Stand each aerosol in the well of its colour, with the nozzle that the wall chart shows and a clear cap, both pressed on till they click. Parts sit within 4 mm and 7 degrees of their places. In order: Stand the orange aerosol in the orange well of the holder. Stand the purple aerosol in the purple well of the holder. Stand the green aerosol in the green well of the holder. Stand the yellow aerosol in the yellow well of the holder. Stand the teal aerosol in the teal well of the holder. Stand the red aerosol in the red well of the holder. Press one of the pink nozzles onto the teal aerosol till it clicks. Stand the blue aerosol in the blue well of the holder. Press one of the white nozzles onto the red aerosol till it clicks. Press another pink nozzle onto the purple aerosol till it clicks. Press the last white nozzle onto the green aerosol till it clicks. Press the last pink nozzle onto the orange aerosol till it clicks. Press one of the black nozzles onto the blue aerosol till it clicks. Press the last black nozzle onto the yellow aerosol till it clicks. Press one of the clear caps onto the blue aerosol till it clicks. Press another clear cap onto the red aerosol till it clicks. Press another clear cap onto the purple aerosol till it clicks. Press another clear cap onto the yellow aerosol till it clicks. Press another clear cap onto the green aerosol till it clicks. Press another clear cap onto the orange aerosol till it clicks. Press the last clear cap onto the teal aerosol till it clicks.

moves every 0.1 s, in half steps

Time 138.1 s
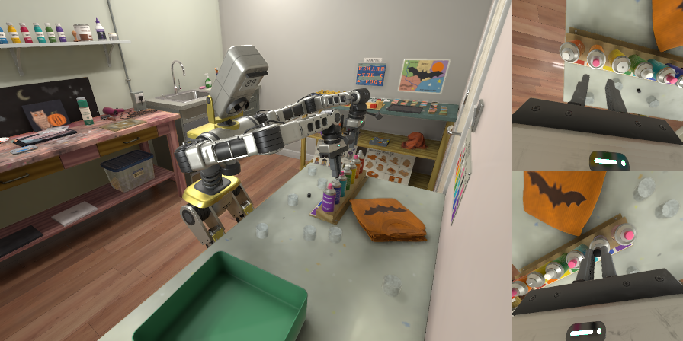C527 R576621466516597480423500436014e510569433 L607612518500600500442500419031e570577577

hold
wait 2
R498506500500502500500
R498514500
R498522498
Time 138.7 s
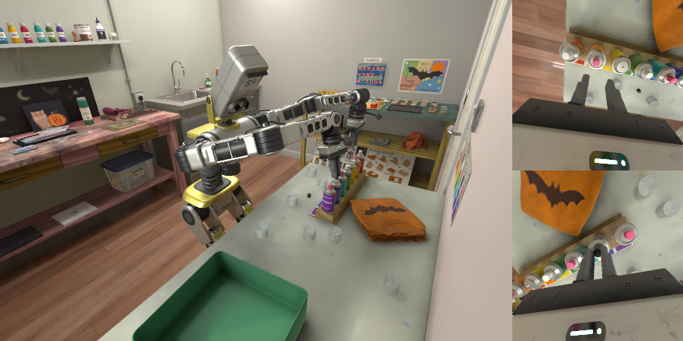C527 R576622466516597480422500437014e510570433 L607612518500600500442500419031e570577577

R500526498
R500528498
R500536498
R502542498
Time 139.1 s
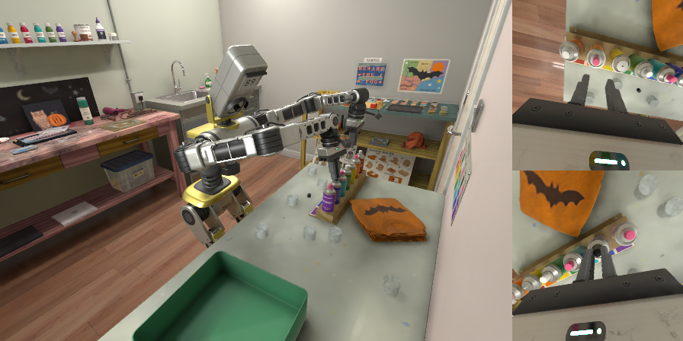C527 R575624466518596479422501437014e510571432 L606612519500600500442500419031e569577577

R502546496
R504546496
R504546496
hold
hold
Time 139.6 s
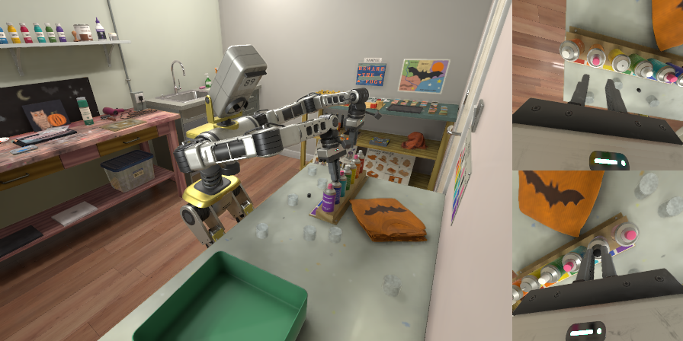C527 R575625466518596479422501437014e510572432 L606612519501600500442500419031e570577577

R502524498
R502506498502498504517
R502502500
R500502500 L500498500
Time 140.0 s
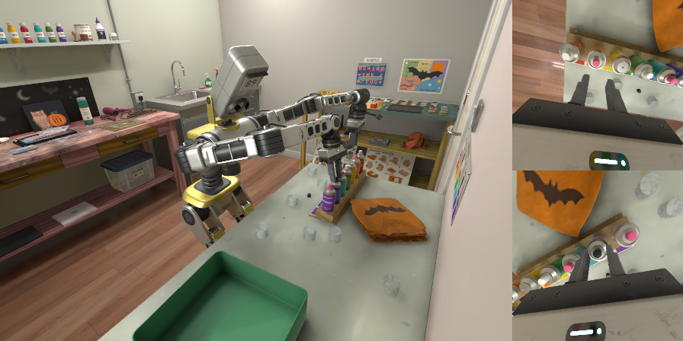C527 R576625466516597480423500437031e510572432 L607613518500600500442500419031e570578577

hold
R500496500
R500484500 L496500498
R494470497500502500500 L487504493500496500500
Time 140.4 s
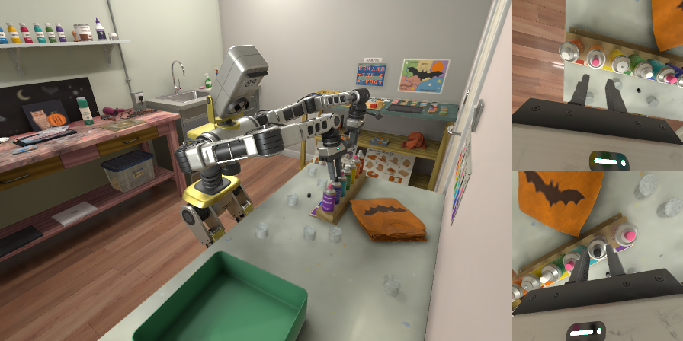C527 R575623466516597480423500437031e510571432 L606612518500600500442500418031e569577577

R475470487502506502500 L460518478500488500500
R452478475504510502500 L433534463500480500500
R427492463508514505500 L418544454500476500500
R410504455508518505531 L416548454500476502500
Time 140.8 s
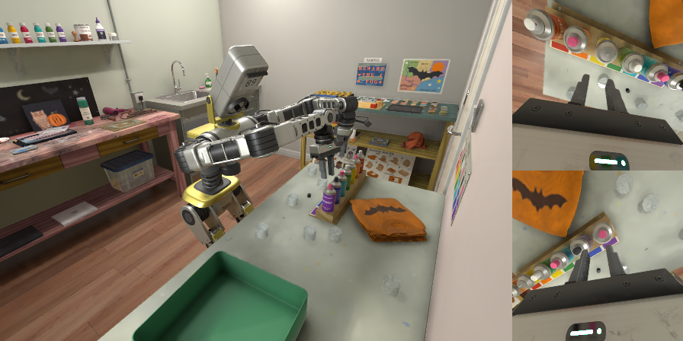C527 R563619460512598482417500444032e505567423 L592620510501600500455500411031e570579577

R402512452508520505500 L418550454500478502500
R402516452509520507500e442498420 L420552456500476500500e508500479
R404520452509520507500 L420552456500476500500
R404522452510520505500 L420552456500476502500
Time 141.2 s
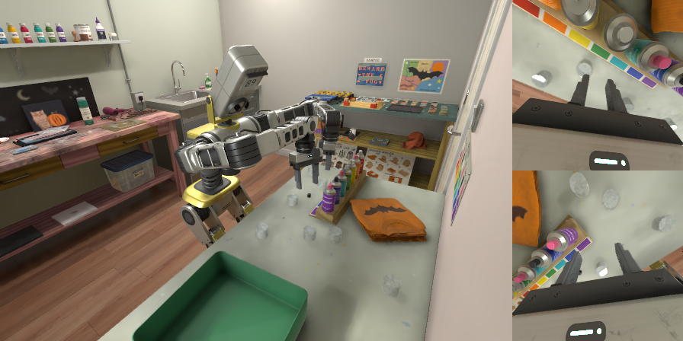C527 R542623449507599487410501456062e492567405 L574631500500600500471500404031e572580573

R404526454510520505500 L422556456500476502500
R406530455510520505500 L424556456500478500500
R408534455510520505500 L430556461500480500500
R408536455510520505500 L441552468500482502500
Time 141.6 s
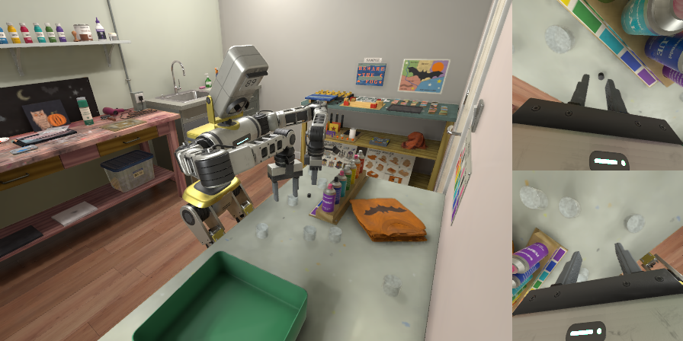C527 R522629439503600494405501470062e475572390 L558643491500600501487501401031e575582562

R410540455508518505500e408526455 L464536480498488502500
R416546458508518505500e405526463 L487522493
R429550467508516503500 L498514500
R446550475506510503500 L500510500500500500500
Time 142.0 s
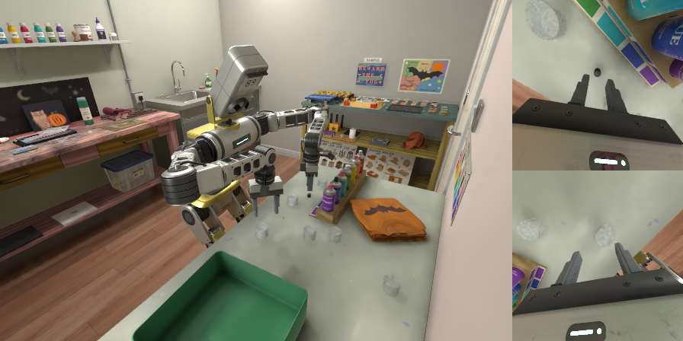C527 R505639431500600499402500482062e455578381 L555648489500600500490500400031e576585558

R469542485502506502500 L500506500
R488532495
R498520498500500500500
R500512500
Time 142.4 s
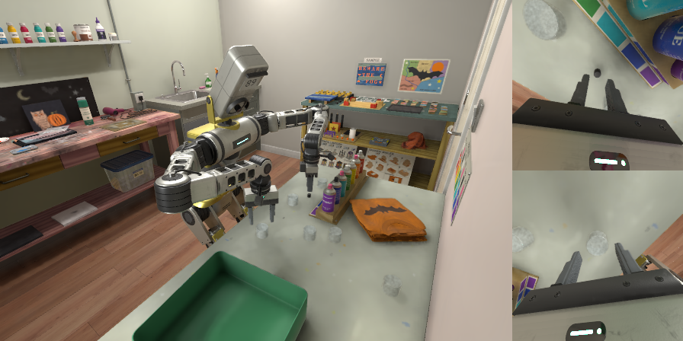C527 R502645430500600500401500484062e451582380 L555649489500600500490500400031e576585558

hold
hold
hold
L502522500
L504542500
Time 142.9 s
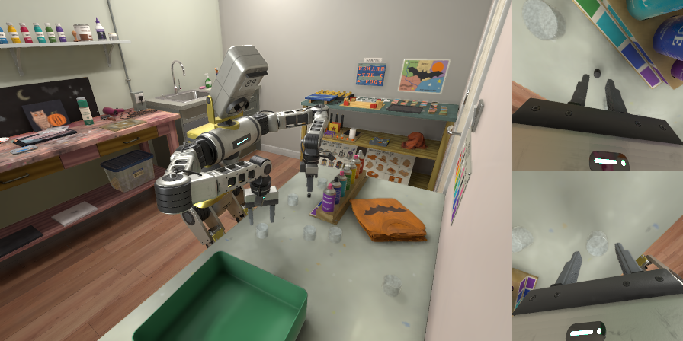C527 R502646430500600500401500484062e451583380 L555649489500600500490500400031e577586558

L502544500e501514492
L500534500
L500518500
hold
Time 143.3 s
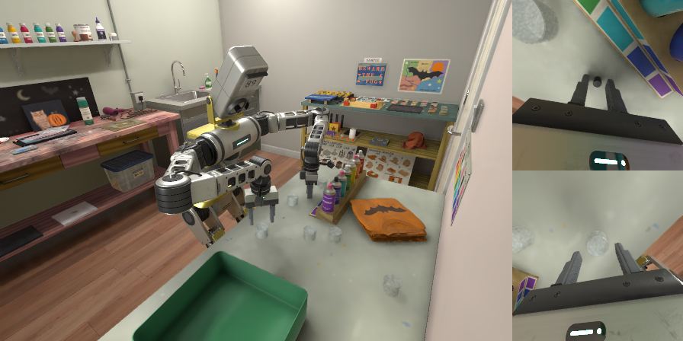C527 R503646430500600500401500484062e451583380 L555658490499600500490500400031e577589557

hold
L500500500500500498469
hold
L500500500500500500500
